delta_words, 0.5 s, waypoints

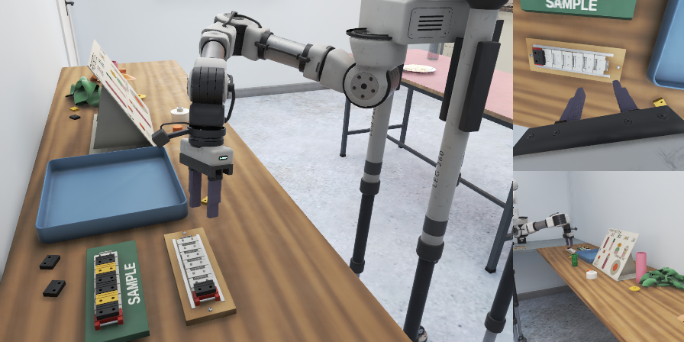R -99 414 686, -7 98 -19, -63 11 77, 51. Base. Camera 501, 0 44 90, 100 0 0

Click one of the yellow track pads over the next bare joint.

R left 9 down 1 away 112 tipaway 4 cw 46 tipright 7 B500500500
